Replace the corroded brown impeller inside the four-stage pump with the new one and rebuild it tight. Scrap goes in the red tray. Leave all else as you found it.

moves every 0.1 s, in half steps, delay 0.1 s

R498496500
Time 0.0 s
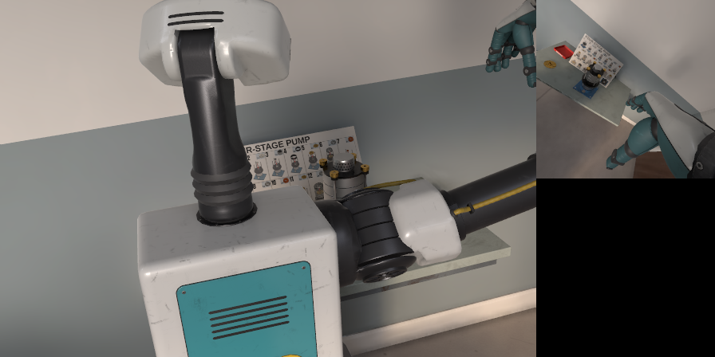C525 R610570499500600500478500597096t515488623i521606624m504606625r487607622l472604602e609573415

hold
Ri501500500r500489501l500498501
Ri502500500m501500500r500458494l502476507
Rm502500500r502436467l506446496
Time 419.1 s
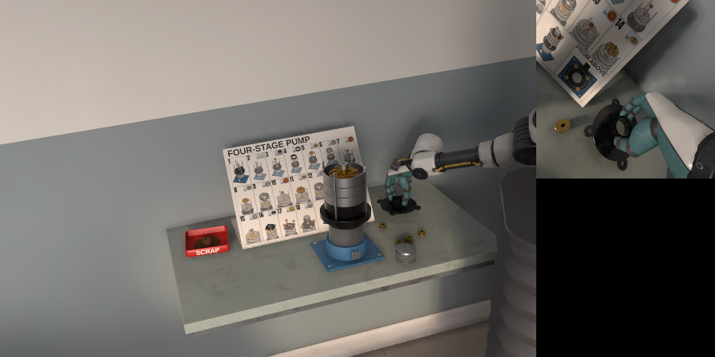C525 R589700634500600500453500588035t515520624i525571625m507571625r490542556l478542551e654627556

R478378475
R475368471
R473360470500500500500
R473358470
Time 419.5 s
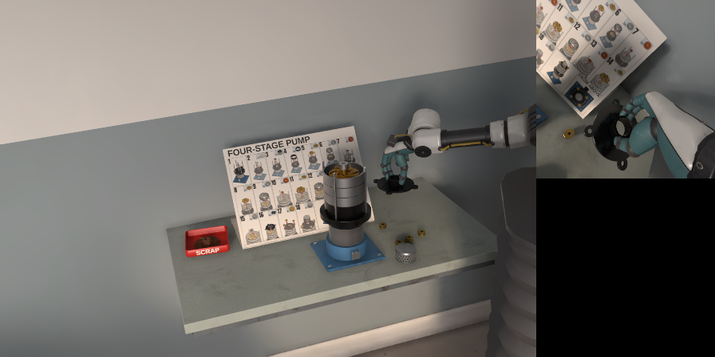C525 R585676629500600500453500588035t515521624i525571625m507571625r490543556l478542551e664618563

R473360470500502500500
R472360468
R461370458
R446382445
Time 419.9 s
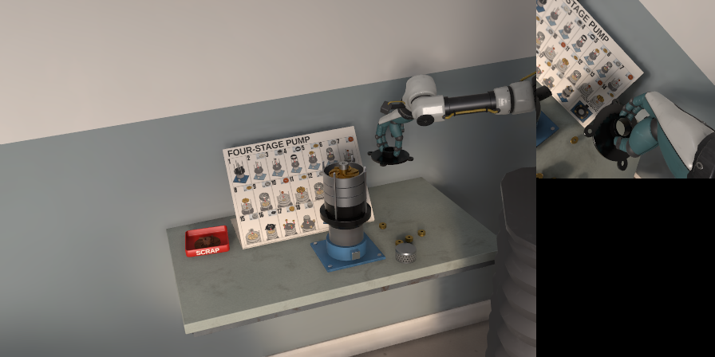C525 R579650623500600501453499588035t515521624i525571625m507571625r490543556l478542551e668601574

R436412433
R429444425500502500500
R423470422
R417484415
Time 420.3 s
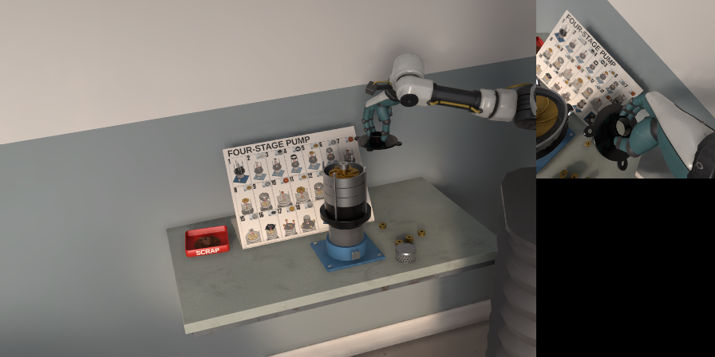C525 R566638610499600500454499589035t515521624i525571625m507571625r490543556l478542551e649619564

R412490410
R410494405
R414496406
R433502426
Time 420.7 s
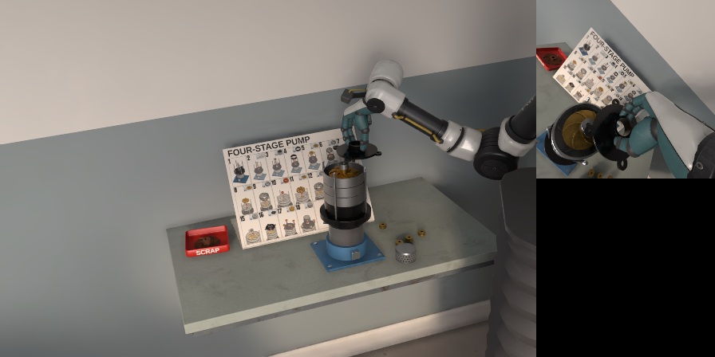C525 R548638592500600500454500589035t515521624i525571625m507571625r490543556l478542551e621633541

R457508451500502500500
R480506476
hold
R500494498
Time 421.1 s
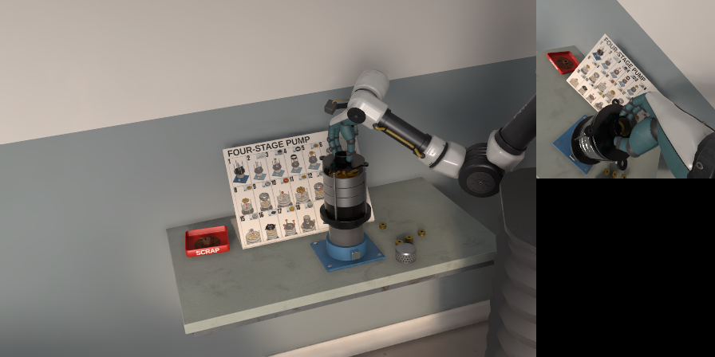C525 R542640586500600500455500589035t515521624i525571625m507571625r490543556l478542551e614634533

hold
R501494496
hold
hold
R503494496
